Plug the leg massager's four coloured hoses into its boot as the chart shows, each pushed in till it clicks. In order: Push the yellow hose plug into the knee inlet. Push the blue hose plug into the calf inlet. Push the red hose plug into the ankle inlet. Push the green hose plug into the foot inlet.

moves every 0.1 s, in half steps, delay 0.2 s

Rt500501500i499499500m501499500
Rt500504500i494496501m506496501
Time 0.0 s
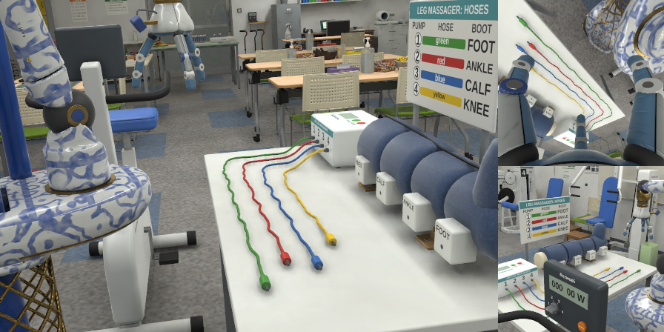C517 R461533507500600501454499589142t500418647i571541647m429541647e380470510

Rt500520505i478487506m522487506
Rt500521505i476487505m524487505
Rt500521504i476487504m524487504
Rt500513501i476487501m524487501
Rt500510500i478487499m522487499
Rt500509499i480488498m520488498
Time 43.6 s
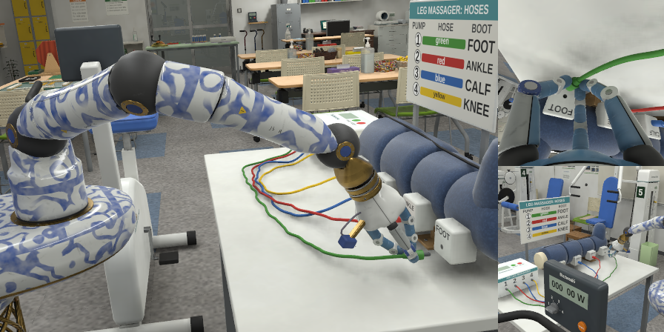C517 R567607458552584515486492599007t500476645i505502647m495501647e459527438

R518496502
R516498502500500498500
R514500504
R514500502
R514498502
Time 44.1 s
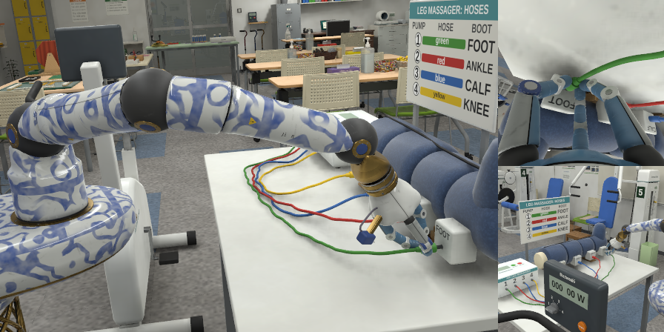C517 R573606458551584518480491598007t500476645i505502647m495501647e462532440

R514500502
R512502502
R512500502
R514500504i459477454
R516500504
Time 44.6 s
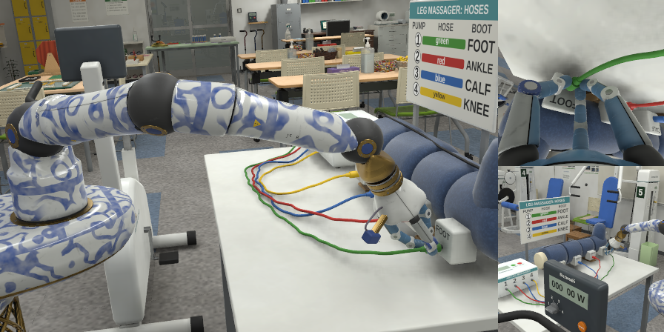C517 R574606458551584518480491598007t500476644i505502647m496501647e464534442

R516500502
R516502502t500531482
R514500504
hold
hold
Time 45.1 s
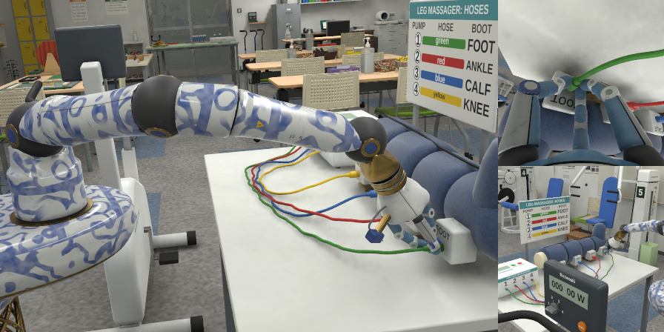C517 R576605459551584518481491598006t500476644i505502647m496501647e465535443

R506502502
R500502502
R496500502
R496500502
R496500500
hold
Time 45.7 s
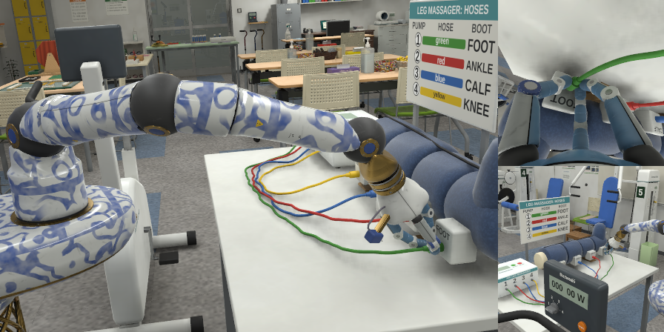C517 R575605459552584518480491598007t500476644i505502647m496501647e464534442

hold
Rt500495499i487493490m513494490
Rt500479499i502502499m498503499
hold
Rt500479499m499504500
Rt500498501
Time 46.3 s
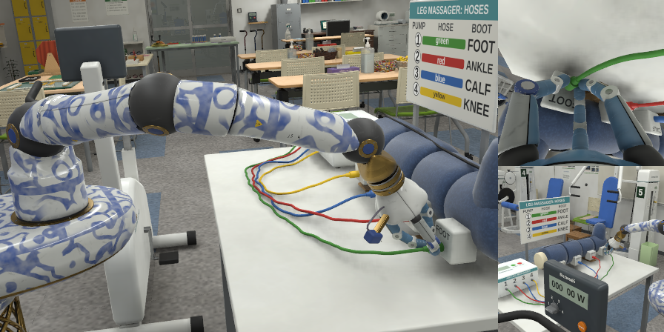C517 R575606459552584518480491598016t500465644i506501646m494501646e464534442

Rt500506503
Rt500510503
hold
hold
hold
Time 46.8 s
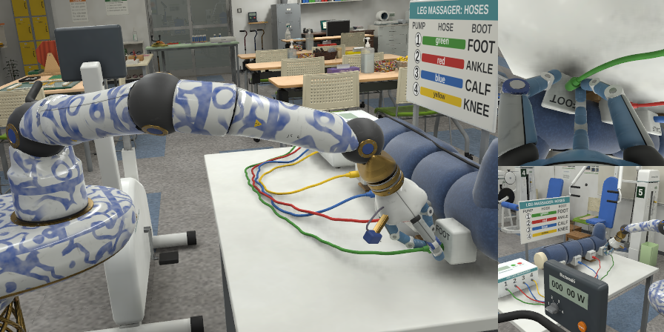C517 R575606459552584518480491598021t500461646i507504647m493504647e464534442

hold
R486484502
R470466502
R452444499e458442470
R440428495
